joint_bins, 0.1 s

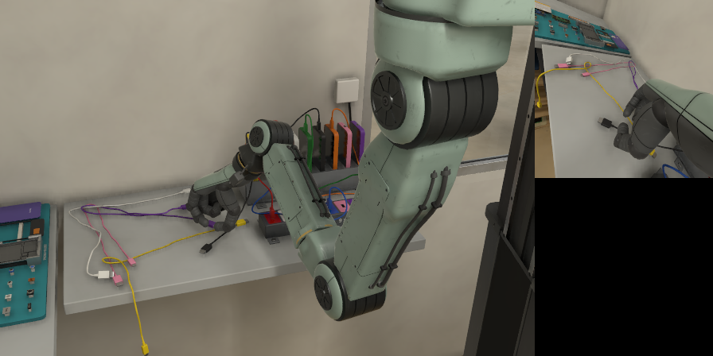R joints 68 15 104 24 -90 -25, 382 -458 887, 6 10 -99, 82 -57 0, 6, tips 22 39 129, 24 74 130, 8 53 90, -14 48 80. Torso joints 645. Camera 285 672 1612, -2 -88 -47, -100 2 -1

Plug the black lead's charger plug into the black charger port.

128 128 127 128 128 128 13 128 128 128 128 128 128 128 128 128 128 128 128 128
